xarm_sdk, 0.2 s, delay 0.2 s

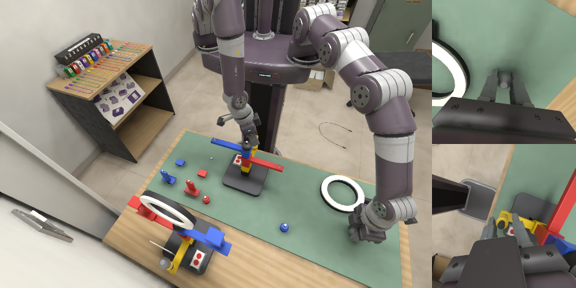R 308 90 140, -14 27 -95, 87 50 1, 33. L 484 490 24, 0 1 -100, 98 19 0, 27. Base. Camera 809 227 765, -53 -33 -78, -41 90 -11
right.set_servo_cartesian([308.1, 89.6, 139.7, 179.3, -17.5, 120.0])
right.set_gripper_position(302)
left.set_servo_cartesian([484.2, 490.3, 24.3, 179.8, -0.5, 101.2])
left.set_gripper_position(244)
base.move(0.0, 0.0, 0.0)

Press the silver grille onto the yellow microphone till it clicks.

right.set_servo_cartesian([307.5, 83.1, 186.5, 177.4, -17.7, 119.6])
left.set_servo_cartesian([483.5, 490.1, 23.9, 179.9, -0.5, 100.9])
left.set_gripper_position(0)
base.move(-0.2, 0.1, 0.0)
